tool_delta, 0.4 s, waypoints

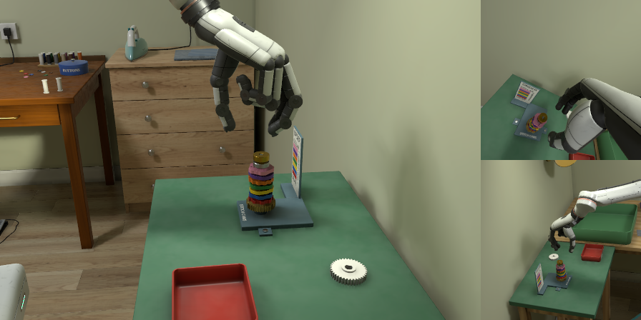R 20 254 775, 0 100 0, 99 0 -12, 56, tips 21 26 177, 33 103 178, 9 104 178, -14 57 94, -30 55 85. Base. Camera 454, 0 39 92, 100 1 0

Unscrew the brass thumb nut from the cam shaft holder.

R516514523500501511474t501514498i499492499m500492498r500500498l500500498 B500500500
